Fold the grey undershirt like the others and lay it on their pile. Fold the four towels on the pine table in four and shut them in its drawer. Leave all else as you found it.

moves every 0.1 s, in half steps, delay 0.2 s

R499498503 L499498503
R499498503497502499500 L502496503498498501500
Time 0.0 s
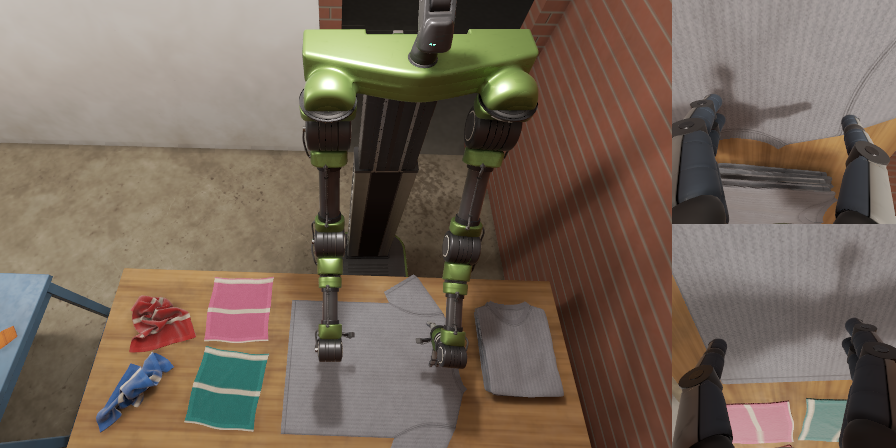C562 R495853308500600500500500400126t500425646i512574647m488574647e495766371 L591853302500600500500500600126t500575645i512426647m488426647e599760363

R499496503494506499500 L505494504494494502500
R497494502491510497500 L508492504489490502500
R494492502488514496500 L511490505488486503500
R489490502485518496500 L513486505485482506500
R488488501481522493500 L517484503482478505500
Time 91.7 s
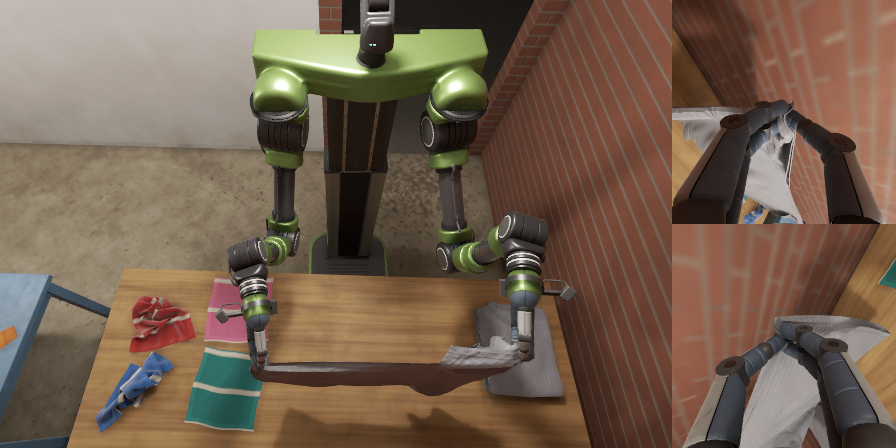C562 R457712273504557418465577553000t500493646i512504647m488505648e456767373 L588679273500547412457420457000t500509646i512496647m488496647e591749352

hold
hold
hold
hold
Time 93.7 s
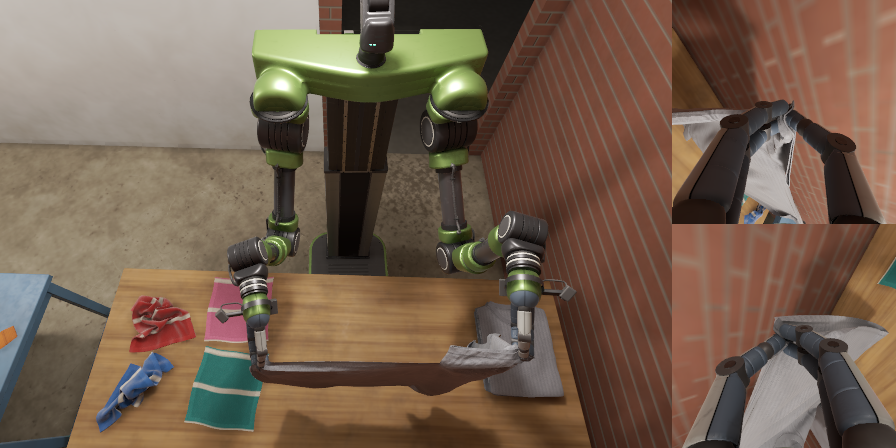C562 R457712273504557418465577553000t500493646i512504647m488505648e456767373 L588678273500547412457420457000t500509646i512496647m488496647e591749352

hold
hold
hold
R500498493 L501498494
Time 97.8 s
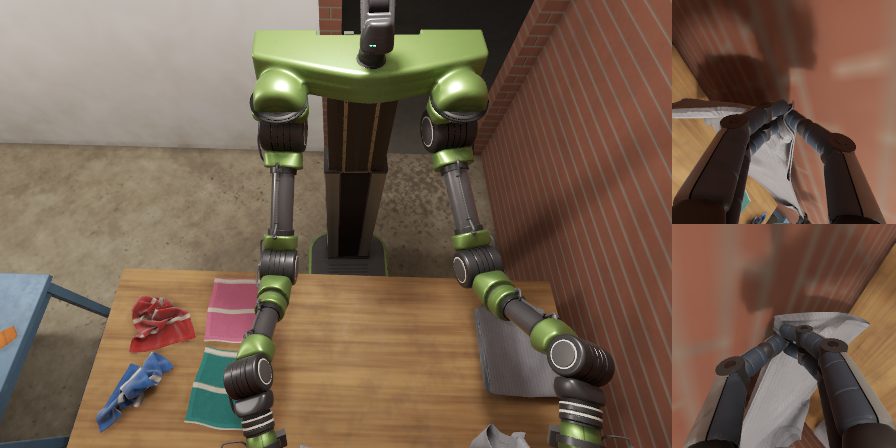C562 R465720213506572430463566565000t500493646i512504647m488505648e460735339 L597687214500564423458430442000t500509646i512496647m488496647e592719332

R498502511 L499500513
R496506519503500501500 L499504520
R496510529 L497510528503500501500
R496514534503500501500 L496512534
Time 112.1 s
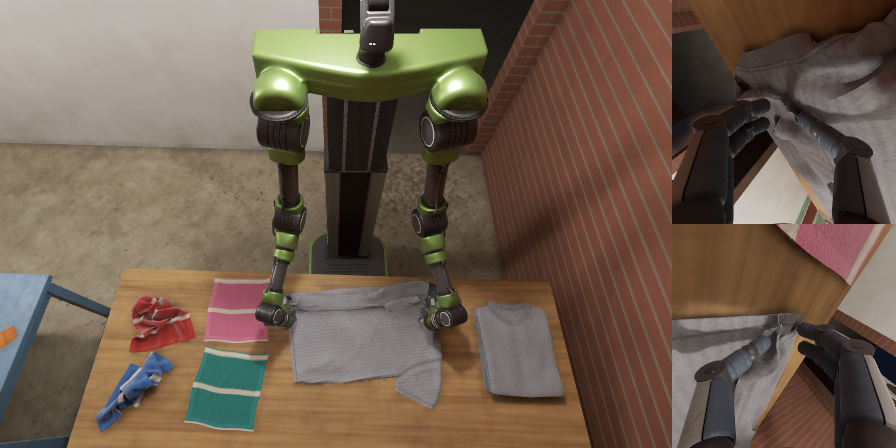C562 R452869344505579561455447572030t500476645i512523646m488523646e460776398 L593866342500579562450553432030t500524645i512477646m488477647e582775395

R495468453481502501500 L505470451483500500500
R497454449476502500500 L503456445476500500500
R498442451470502499500 L501446444470500499500
R499434452466502499500 L499436448467500501500
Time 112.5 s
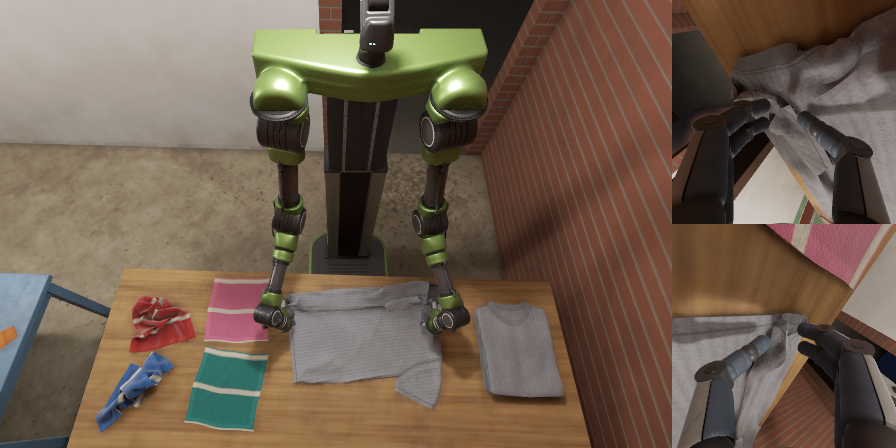C562 R451866338506583556456452576030t500476645i512523646m488523646e460776397 L594864336499582557450549428030t500524645i512477646m488477647e582775394

R499430455464502500500 L497434453464500500500
R501432458465500502500 L497432456464502500500
R502434457465500502500 L496436459464502500500
R505436458465498502500 L496438462466502499500
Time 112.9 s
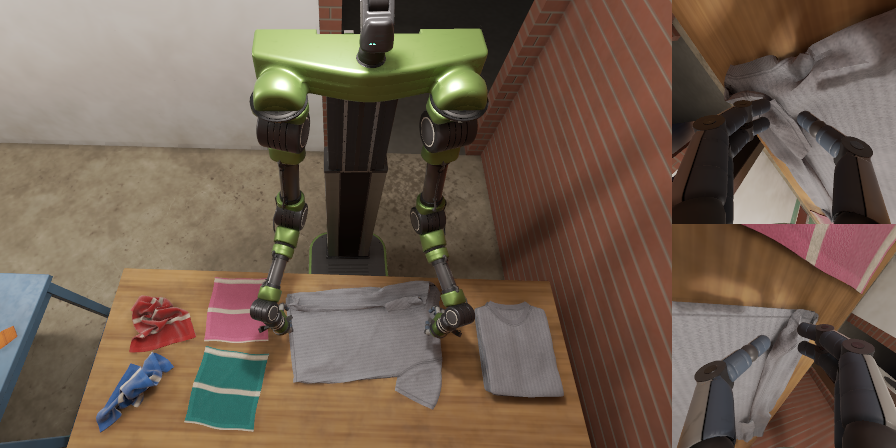C562 R451856329506592539457467584030t500476645i512523646m488523646e461777403 L594854326500591540450535420030t500524645i512477646m488477647e581776398

R505438458465498502500 L494440463466502499500
R506438459465498502500 L492442467466504499500
R509438463466498504500 L491442465464504500500
R511438463466498504500 L490442468464504500500
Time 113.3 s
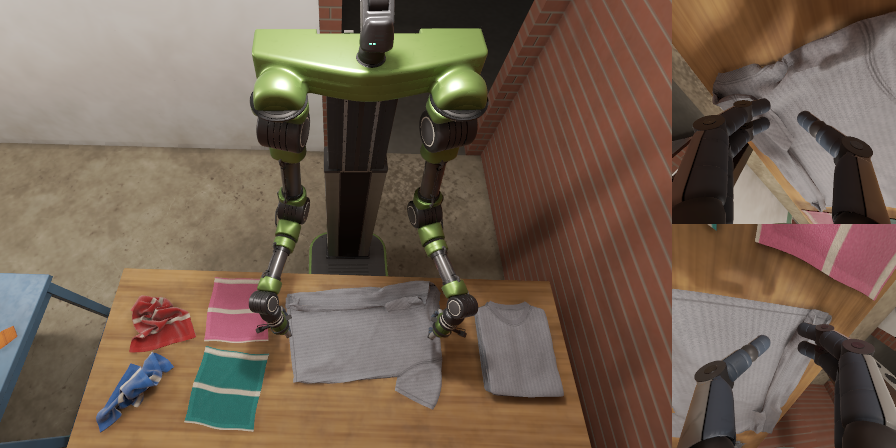C562 R451845321505598519456485589030t500476645i512523646m488523646e463778409 L593844318500598521450518416030t500524645i512477646m488477647e579778405

R514440464465498502500 L489442469464502500500
R514442464465498502500 L488444472464502500500
R515444465465498502500 L486446473464504500500
R516444467465498502500 L483448475464504500500
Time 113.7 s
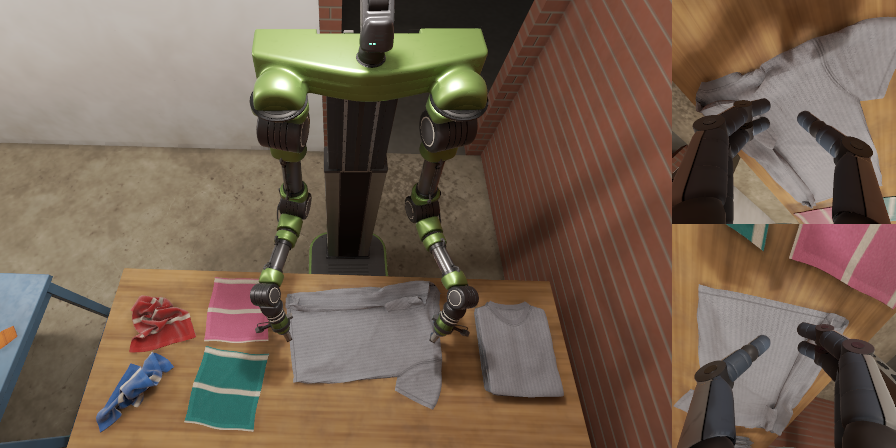C562 R453835314503600500455502589030t500476645i512523646m488523646e464778414 L591834312501600500448500415030t500524645i512477646m488477647e577778410

R518446469465498502500 L483448478464504500500
R517452472468498502500 L483454482468502500500
R516458477471498503500 L487458487471502500500
R512466482478498503500 L489468491477502501500
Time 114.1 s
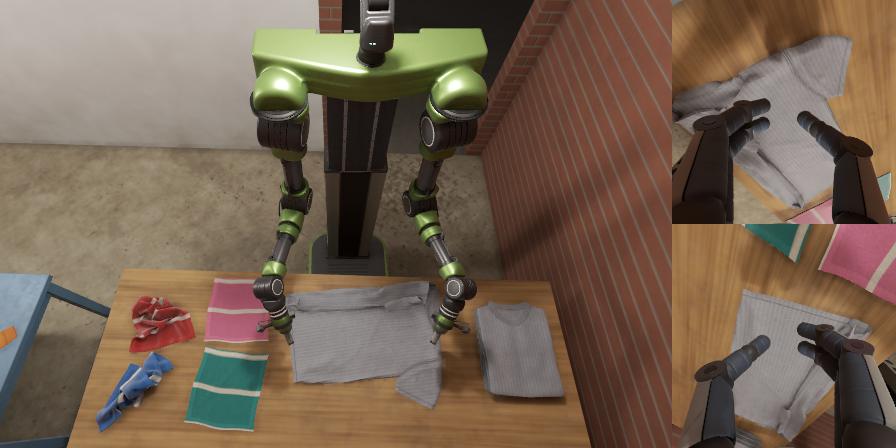C562 R456825307502598479454519587030t500476645i512523646m488523646e465779419 L589825306500598479446482418030t500524645i512477646m488477647e576779416

R509474489482500502500 L491474494481502501500
R507484493488500501500
R503492498 L497492499
hold
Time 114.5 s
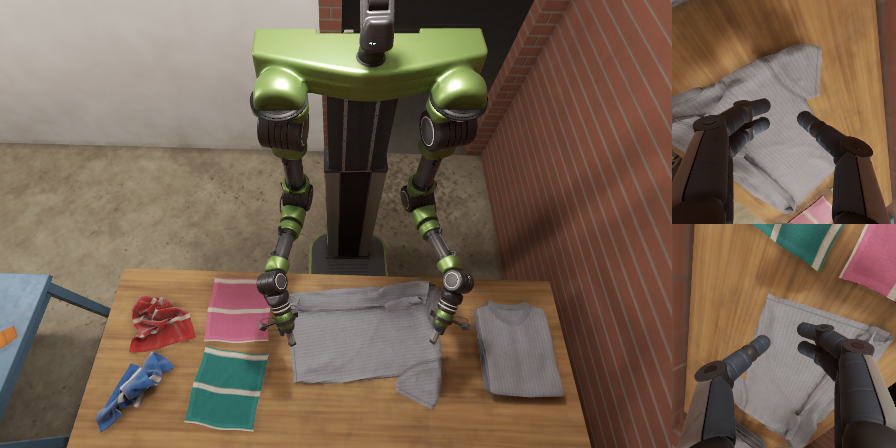C562 R458819303500594465453531583030t500476645i512523646m488523646e466778422 L587819304500594465445470422030t500524645i512477646m488477647e575778421

hold
hold
B499501500
B494508500
B485519500
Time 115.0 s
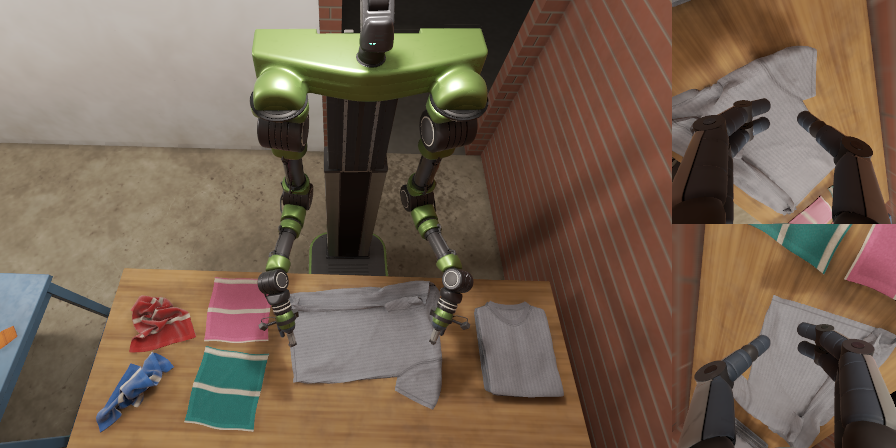C562 R458818303500593463453533582030t500476645i512523646m488523646e466778423 L586818304500593463445469423030t500524645i512477646m488477647e574778421

B477530500
L511498509498500501500 B474534500
B477531500
B486519500
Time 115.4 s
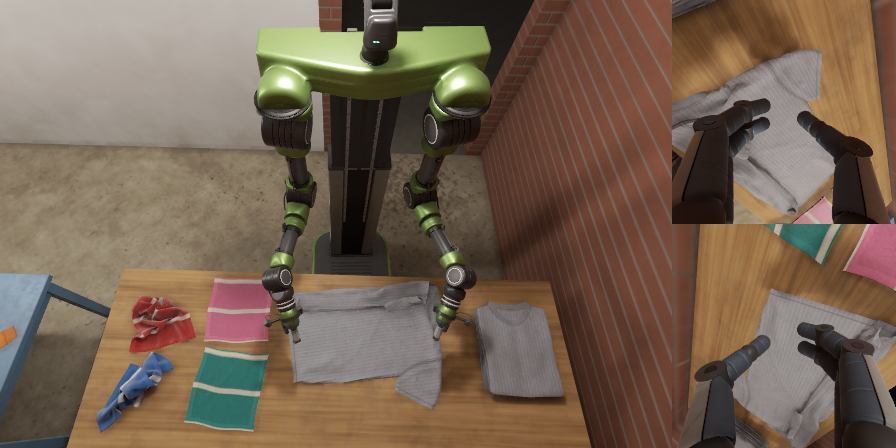C562 R464819307501593463453533582030t500476645i512523646m488523646e473778428 L592818308500593463445469423030t500524645i512477646m488477647e581778427

hold
hold
hold
hold
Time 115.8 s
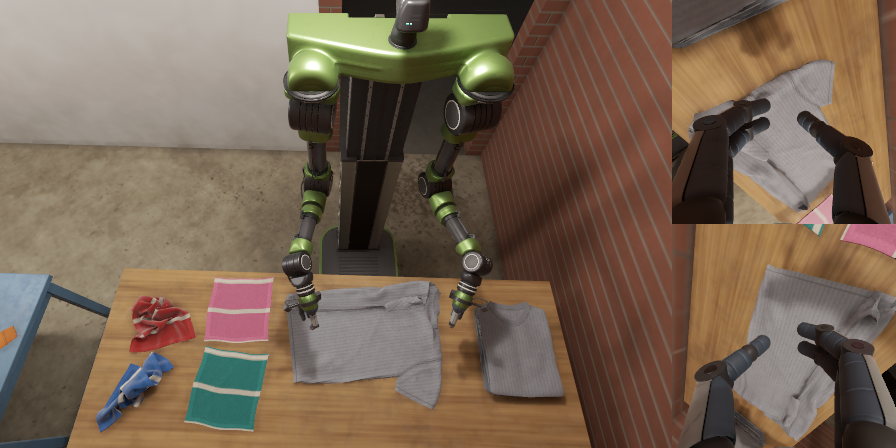C562 R476816316499593462453533582030t500476645i512523646m488523646e481778434 L604818317499592462445468423030t500524645i512477646m488477647e590778433

hold
hold
hold
hold
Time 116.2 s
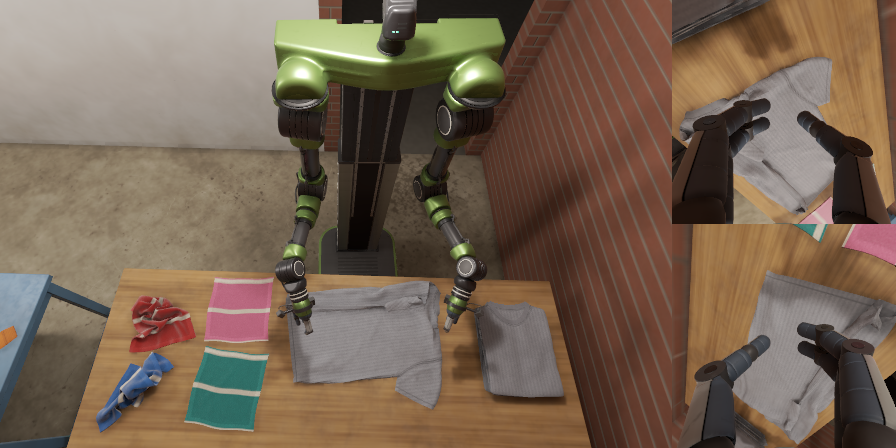C562 R472819313501593463453533582030t500476645i512523646m488523646e481778434 L600818314500593463445469423030t500524645i512477646m488477647e589778433

hold
hold
hold
hold
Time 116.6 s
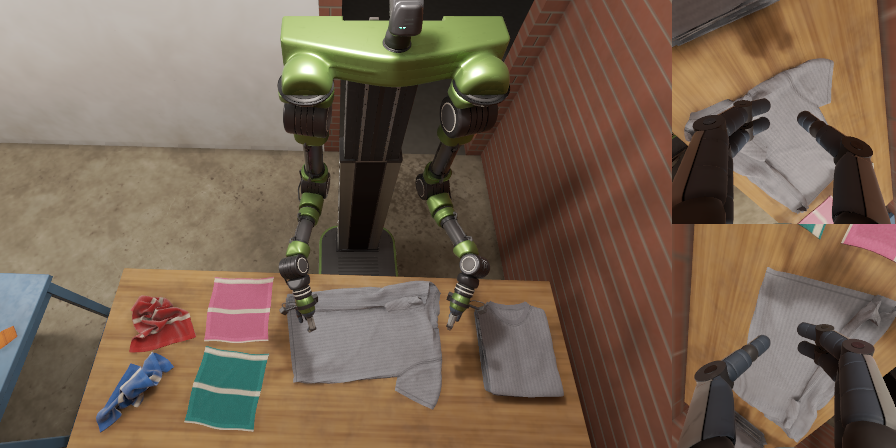C562 R474818314500593463453533582030t500476645i512523646m488523646e481778434 L602818315500593462445468423030t500524645i512477646m488477647e590778433

R500494493503502501500t500498500i500502500m500502500 L497496485503498501500t500502500i500499500m500498500
R494492477507504500500 L490494463507498500500
R487490453513506498500 L481490429513496501500
R481488436518508498500 L472488405518496502500i500499500
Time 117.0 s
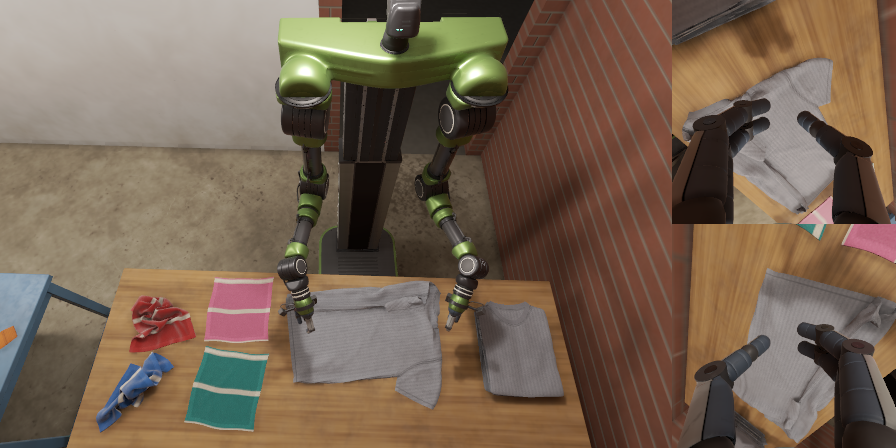C562 R473818314500593463453533582030t500476645i512523646m488523646e481778434 L601818314500593463445469423030t500524645i512477646m488477647e590778432

R479486427521510498500 L466486390520494501500
R478486425521510498500 L464486387523494501500
R479484427521510498500 L466484390520494501500
R480482431521510498500 L468482392520494501500
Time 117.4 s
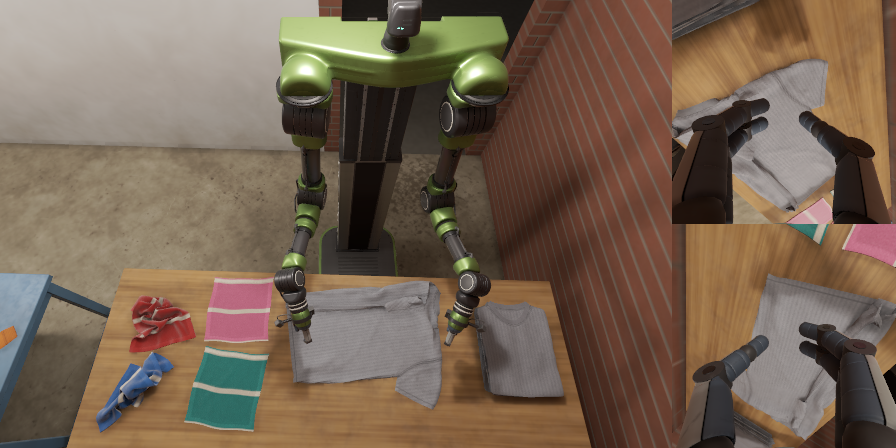C562 R471816305500596472457525587033t500474645i512525647m488524646e478778420 L597816300500596472447476419033t500526646i512476646m488475647e593777415

R480482431521512498500 L469482393520492501500
R479482430521512498500 L466482390520494501500
R479484427521510498500 L468484389520494501500
R481484429521510498500 L466484390520494501500
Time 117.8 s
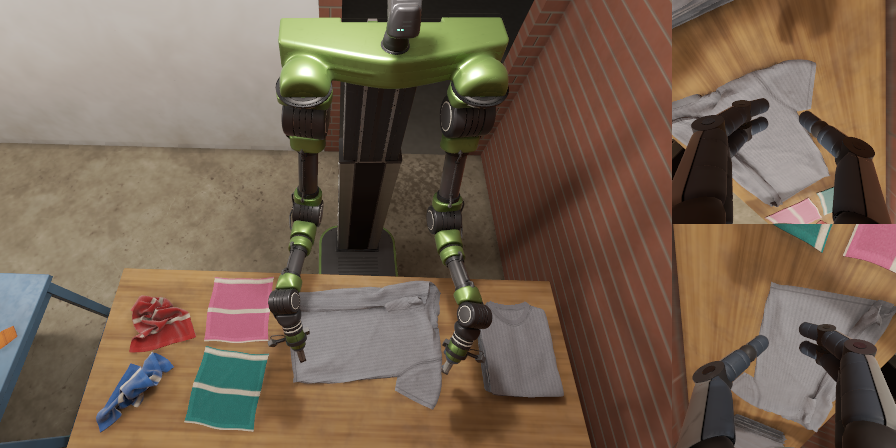C562 R467814292500599484463515592033t500474645i512525647m488524646e475774402 L592814281501599484450487414033t500526646i512476646m488475647e593770391

R483486439517508500500 L473486407517494500500
R486488454513508501500 L478486428513496501500
R492492477507504500500 L489490462
R497494492
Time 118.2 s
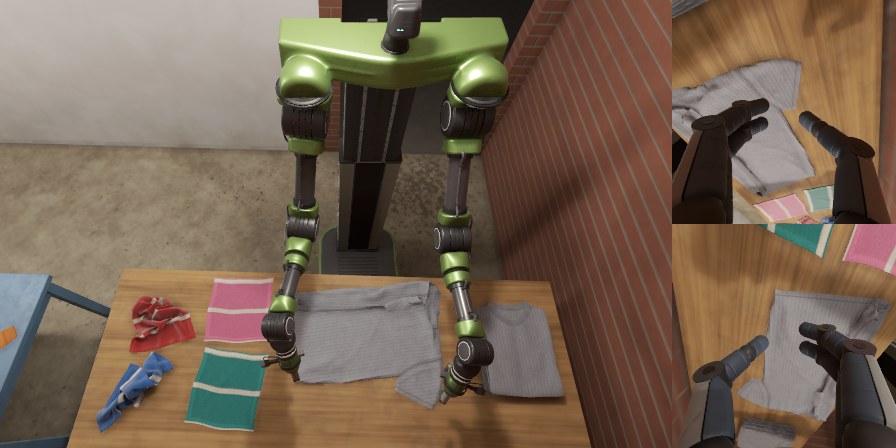C562 R464812280500600497469503595033t500474645i512525647m488524646e472767384 L586812262500600497454497411033t500526646i512476646m488475647e592755367

hold
hold
hold
hold
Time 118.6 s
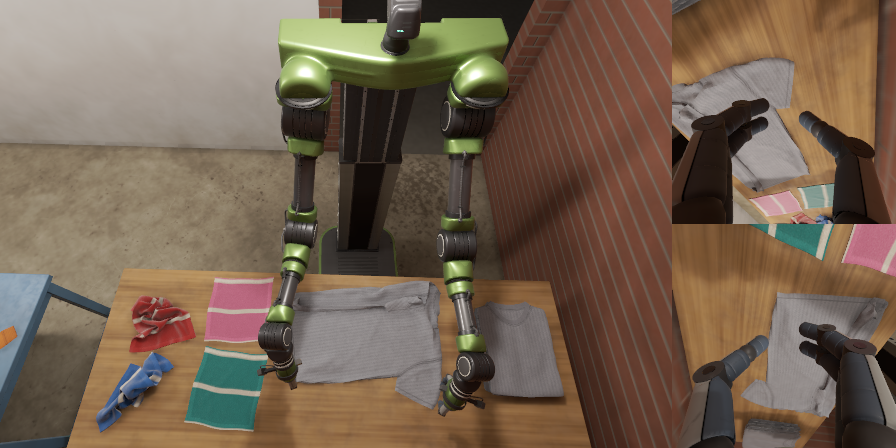C562 R463811277500600500470500596033t500474645i512525647m488524646e472764379 L585811257500600500455500411033t500526646i512476646m488475647e591748360

hold
R501500502 L499502503
R501506504e499506496 L499508503e500502493
R501518504e499518496 L501518504e500512493
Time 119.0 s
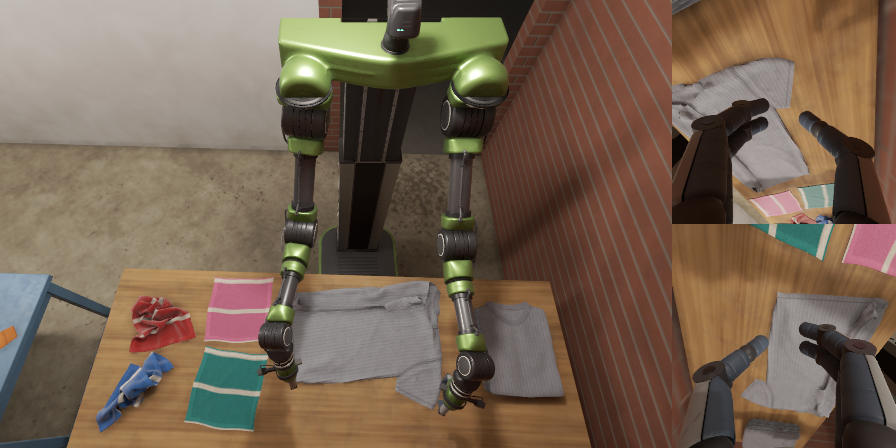C562 R463811276500600500470500596033t500474645i512525647m488524646e472764379 L585811257500600500454500411033t500526646i512476646m488475647e591748360

R501532504e499534496 L501532504e500528493
R501544502e499542496 L501544502e500538493
R501556502e499548496 L501556502e500542493
R501560502e499548496 L501560502e500542490
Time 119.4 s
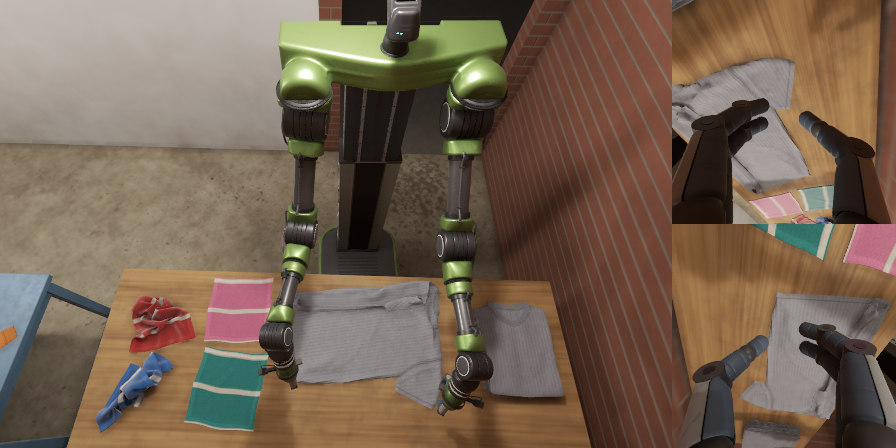C562 R463814277500600500470500596033t500474645i512525647m488524646e472766379 L585814257500600500454500411033t500526646i512476646m488475647e591750360

R499558503e499548496 L499556503e500542493
R499552503e499548496 L501550504e500542493
R499546503e499548496 L501544504e500544493
R501546502e499548496 L501546504e500544493
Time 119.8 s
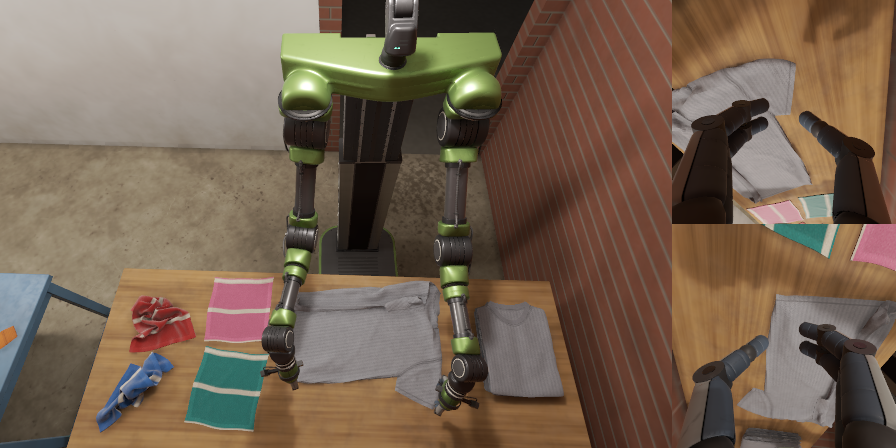C562 R463824277500600500470500595033t500474645i512525647m488524646e472775379 L585825257500600500454500411033t500526646i512476646m488475647e591759360

R501550502e499548496 L499550503e500544493
R501550502e499548496 L499550503e500544493
R501548502e499548496 L499548503e500544493
R499548503e499548496 L499548503e500544493
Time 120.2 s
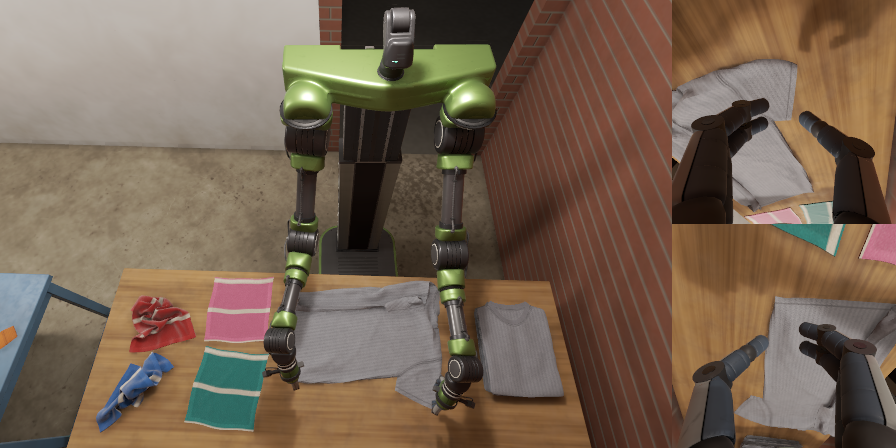C562 R463833277500600500470500596033t500474645i512525647m488524646e472784379 L585833257500600500454500411033t500526646i512476646m488475647e591767360

R499548503e499548496 L501548504e500544493
R499550503e499548496 L501550504e500544493
R501546502e499548496 L501546504e500544493
R501548502e499548496 L501548502e500544493
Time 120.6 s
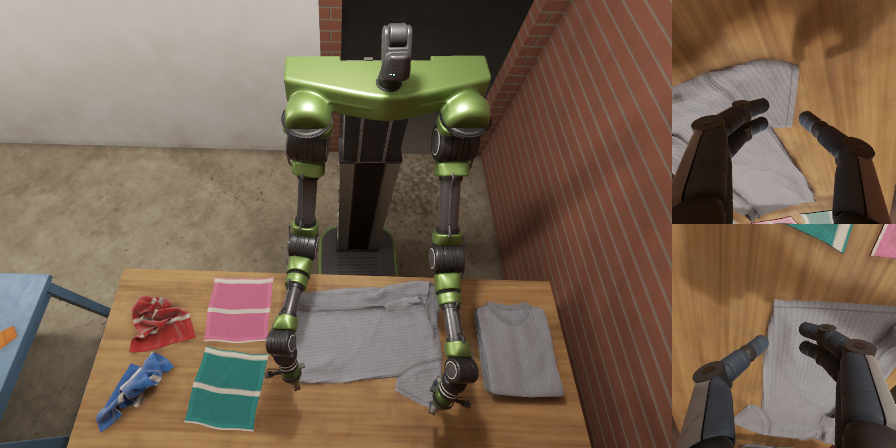C562 R463842277500600500470500595033t500474645i512525647m488524646e472792379 L584842257500600500454500411033t500526646i512476646m488475647e591776360

R501546502e499548496 L501546502e500544493
R499550503e499548496 L501550502e500544493
R499550503e499548496 L499548503e500544493
R499548503e499548496 L499548503e501544494
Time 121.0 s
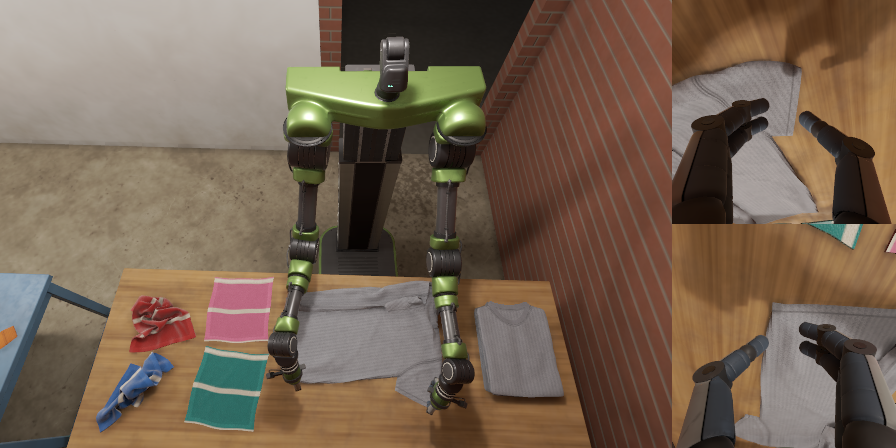C562 R463850277500600500470500596033t500474645i512525647m488524646e472801379 L585851257500600500454500411033t500526646i512476646m488475647e591785360

R501546502e499548496 L499546503e501546494
R501544502e499548496 L501544504e499546496
R501540502e501548494 L501540504e499546496
R501530502e499540496 L501530504e499538496
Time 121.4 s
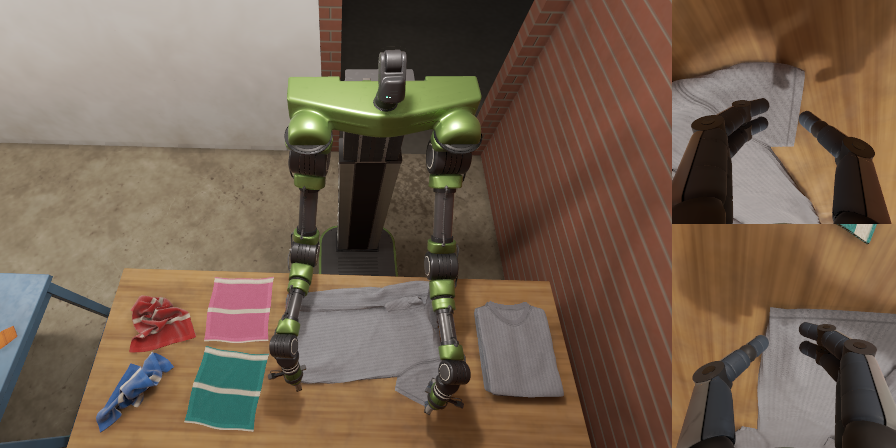C562 R463859277500600500470500596033t500474645i512525647m488524646e472810379 L584859257500600500454500411033t500526646i512476646m488475647e591793359

Re499526496 Le501524494
R499506503 L501504502
hold
hold
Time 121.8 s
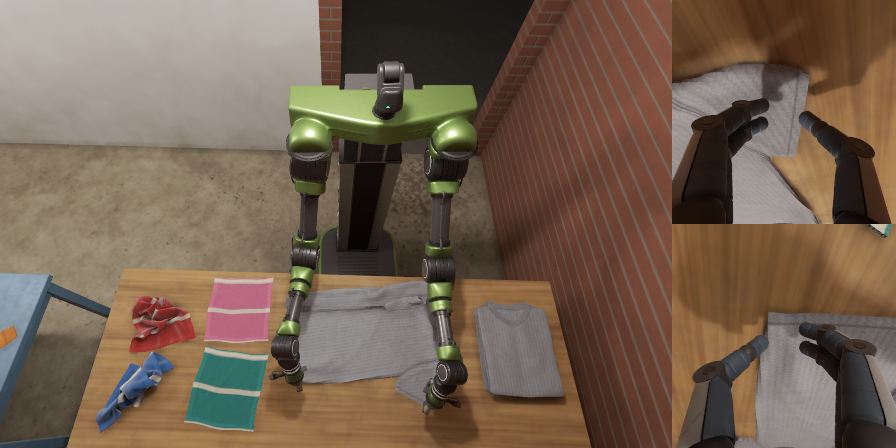C562 R463865277500600500470500596033t500474645i512525647m488524646e472817379 L585865257500600500454500411033t500526646i512476646m488475647e591801360

L499500503
R501500502 L499500503
hold
R502506503 L499506503
R502518503 L499518503500498500500
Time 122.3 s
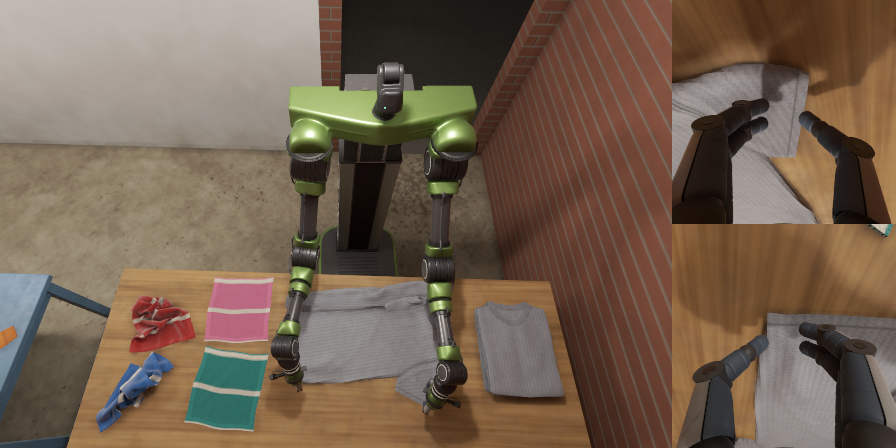C562 R463865277500600500470500596033t500474645i512525647m488524646e472817379 L585865257500600500454500411033t500526646i512476646m488475647e591801360

R502528506 L499528503
R502532506 L501532502
R502528506 L502532503
R502526506 L502532503
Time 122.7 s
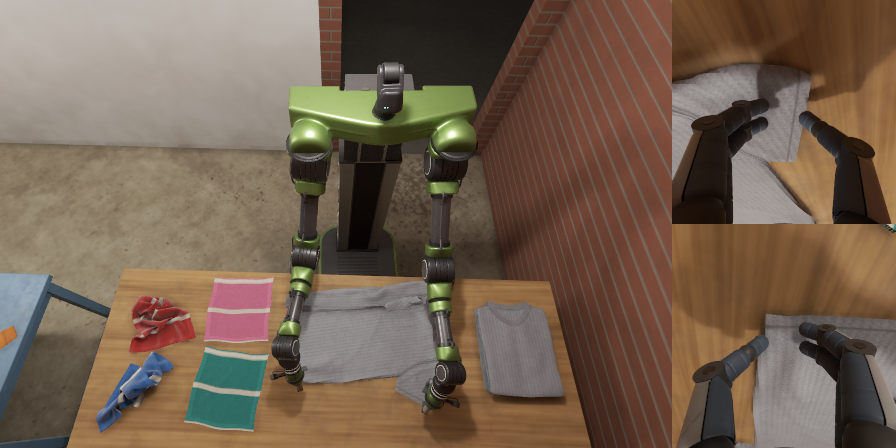C562 R463868277500600500470500595033t500474645i512525647m488524646e472818379 L584869257500600500455500411033t500526646i512476646m488475647e591801359

R502526506 L501532504500500500500
R502528506 L501532504
R502522503 L499528503
R502512503 Lm500501500
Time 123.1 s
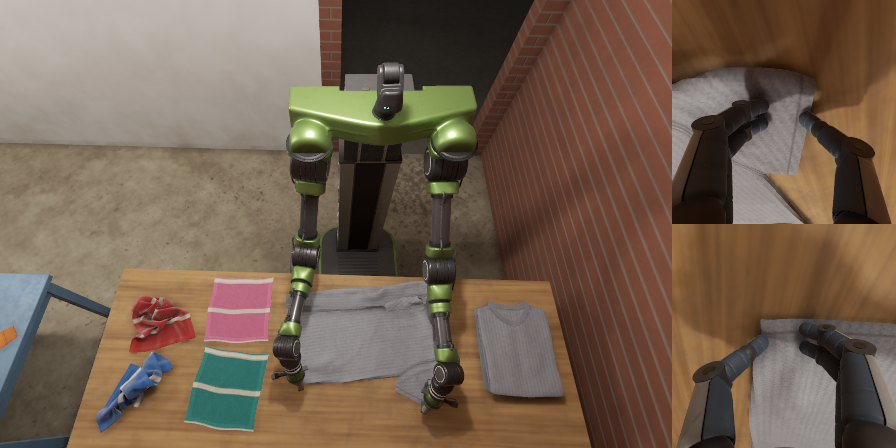C562 R463873278500600500470500596033t500474645i512525647m488524646e472818380 L585874257500600500455500411033t500525645i512476646m488475646e591800358

R503508501 L501518504i500500501
R502506499m500503502 L501512504m500500501
Rm500504502 L502510506t500498499i500501500m500501500
Rm500504503 Lt500494499i500504500m500504500
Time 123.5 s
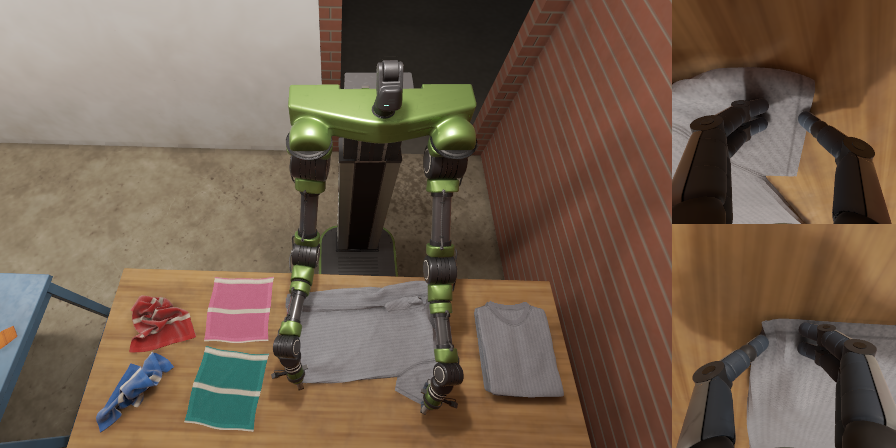C562 R463874278500600500470500595032t500474645i512524646m488522645e472818380 L585874257500600499455500411033t500525645i512475646m488475646e591797356

L500508507501500502500i500505499
R502504503
Rm500503502 L501506504
Rm500504502
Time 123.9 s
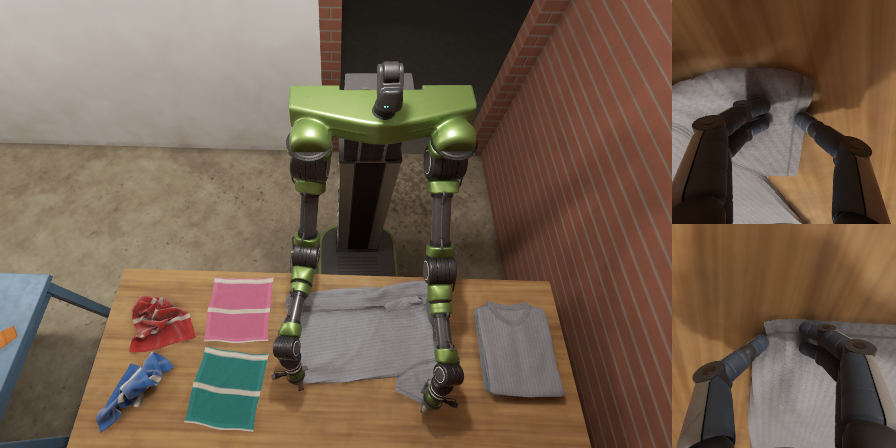C562 R463874278500600500470500595033t500474645i512525646m488524646e472818380 L585874257500600500455500411025t500520644i512478646m488477646e591798357

Rm500504502 Lt500501501i500500501
Lt500502501m500500501
Li500499501
Rt500501500i500499500m500501502 Li500500501
Rt500505500i500495500m500496500 Lt500494498i500506499m500506499
R501506504m500495500 L501506504t500485494i500513496m500513496
R501504504t500505500i500495500m500495500 L501504504t500476489i500520493m500520493
Rt500505500i500495500m500495500 Lt500480490m500518493
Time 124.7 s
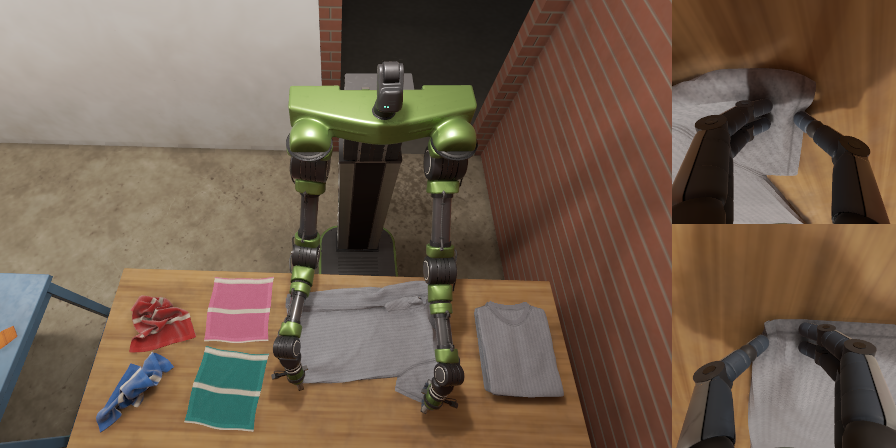C562 R463873278500600500470500595031t500475645i512524646m488523647e472818380 L585874257500600500455500411023t500519644i512480646m488479646e592798357

Rt500505500i500495500 L499500503t500486494i500513496m500513496
Rt500505500i500495500m500496500 L499502503
R499504503t500505500i500495500m500496501 Lt500488495i500512496m500511496
Rt500505500i500495500 L499504503t500487494i500513495m500512495
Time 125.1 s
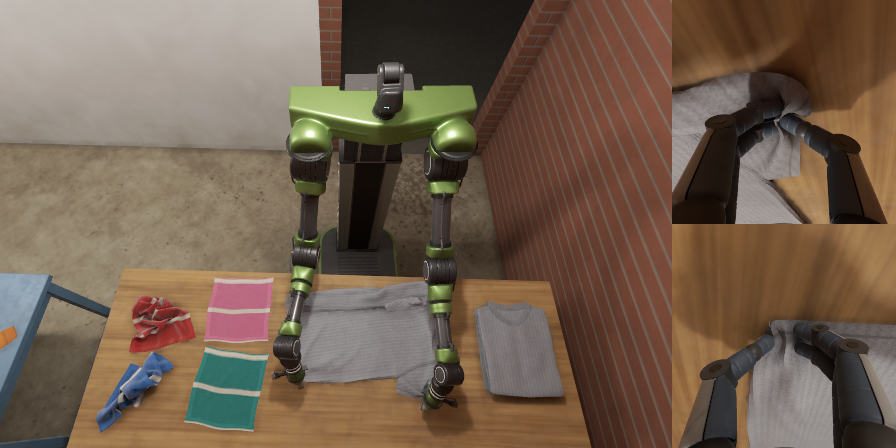C562 R463874278500600500470500595019t500482645i512518647m488518646e472818380 L585875257500600500455500411000t500504639i512491642m488491642e592799357

R501506502t500505500i500495500m500496501 L499506503t500486493m500513495
Rt500505500i500495500m500495500
Rt500505500i500495500m500495500 Li500514495
Rt500505500i500495500m500495500
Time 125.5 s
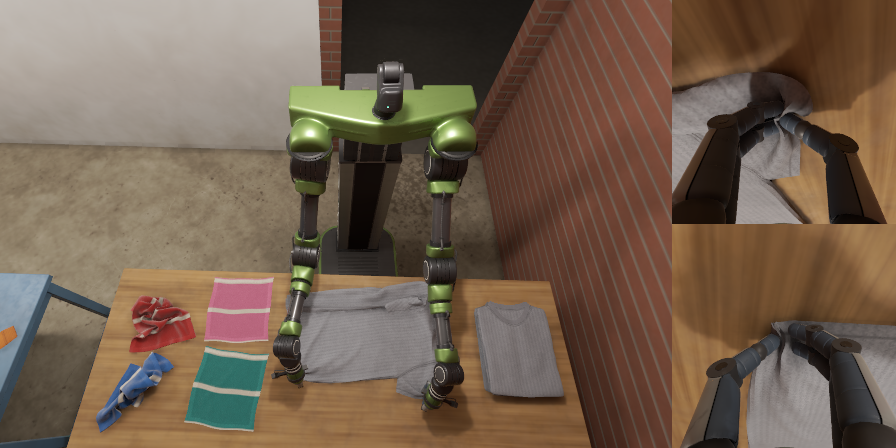C562 R463874278500600500470500595010t500487646i512512647m488515646e472818381 L585875257500600500455500411000t500504640i512491643m488491643e592798357

Rt500505500i500495500 Li500514494
Rt500506500i500494500m500501501 L501506504t500485492m500514494
Rt500507499i500493499
R501504502t500502499i500492499
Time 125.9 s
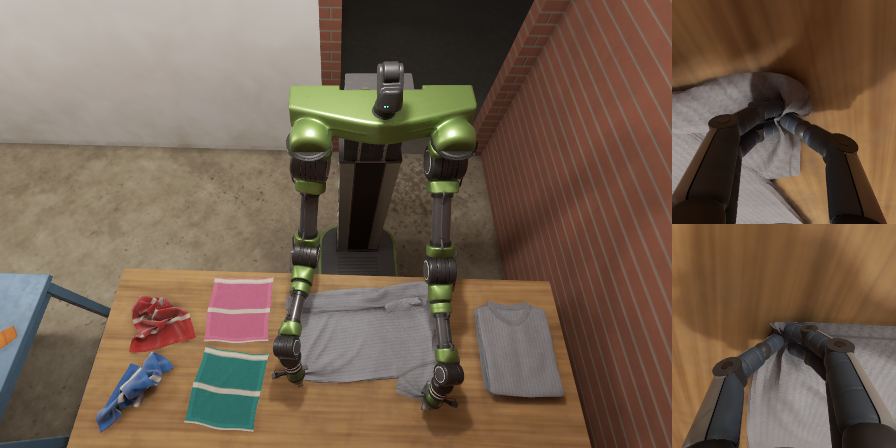C562 R463874278500600500470500595002t500491646i512508647m488511646e472818381 L585875257500600500455500411000t500504640i512492644m488491643e592798357

Rt500510495i500491496m500494498 Li500514494
Rt500520489i500484491m500486494
R501506502t500528483i500477487m500479491
Rt500527483i500476487m500481491
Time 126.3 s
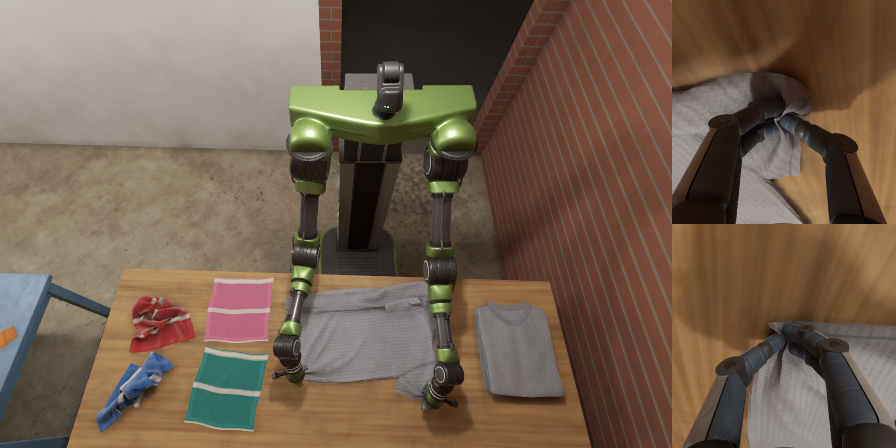C562 R463873278500600500470500595000t500492647i512506648m488512646e472818381 L585875257500600500455500411000t500504640i512492644m488492643e592798357

R499504503i500476487 L501504504
hold
R499504506 L502504506
L500506507
